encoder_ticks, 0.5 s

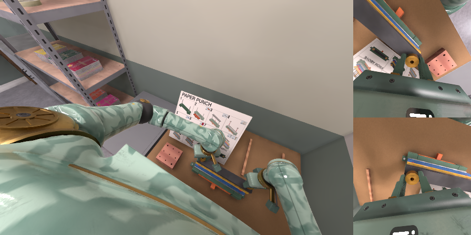R joints 8 22 -29 108 70 -130 53, 328 -196 180, 0 0 -100, -46 89 0, 33. L joints 51 18 -91 96 82 -98 -37, 327 38 179, 0 0 -100, -54 84 0, 33. Torso joints 618. Base. Camera 77 40 788, 53 33 -78, 53 -85 0
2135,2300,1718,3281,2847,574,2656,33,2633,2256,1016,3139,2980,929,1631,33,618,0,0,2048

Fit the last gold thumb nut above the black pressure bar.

2098,2229,1793,3282,2805,527,2997,44,2651,2253,995,3135,2982,949,1291,43,618,0,0,2048
